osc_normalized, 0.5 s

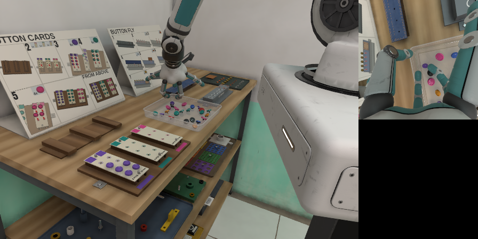R 398 -602 60, 1 -52 -85, -3 85 -52, 48, tips 0 -32 146, 113 -36 129, 19 26 146, -19 26 146, -112 -36 129. Base. Camera 264 410 393, 9 -91 -41, -99 -13 8

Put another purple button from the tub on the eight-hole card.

[-0.002, -0.014, -0.038, 0.000, 0.000, 0.000, 0.39, 0.000, 0.000, 0.000, 0.000, 0.000, 0.000, 0.000, 0.000, 0.000, 0.000, 0.000, 0.000, 0.000, 0.000, 0.000, 0.000, 0.000, 0.000]
